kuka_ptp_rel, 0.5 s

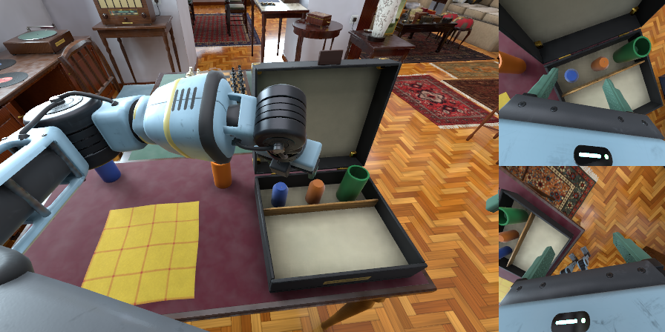R joints 113 68 -66 120 90 -107 70, 440 -349 1055, 15 -7 -99, -34 -94 1, 110. L joints 110 21 -82 107 -121 86 -109, 535 16 977, 47 -13 -87, -23 -97 3, 84. Torso joints 418. Base. Head 15 46. Camera 186 21 1326, 67 18 -72, 26 -97 0

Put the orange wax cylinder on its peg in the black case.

L: PTP_REL {A1 -0.17, A2 14.60, A3 2.43, A4 10.38, A5 3.75, A6 7.63, A7 11.00}
